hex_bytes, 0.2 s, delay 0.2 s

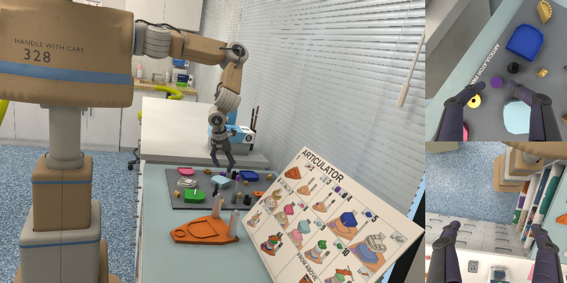R -553 85 677, 0 100 0, 94 0 33, 126, tips 0 -74 146, 0 74 147. L 113 458 1132, 25 93 28, 74 0 -67, 38, tips 0 28 146, 0 -27 147. Base. Camera 509, 5 30 95, 99 -15 0

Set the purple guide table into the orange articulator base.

8008008008008008000008008008008008008008057FE808800800800B23800800800800800800800800800
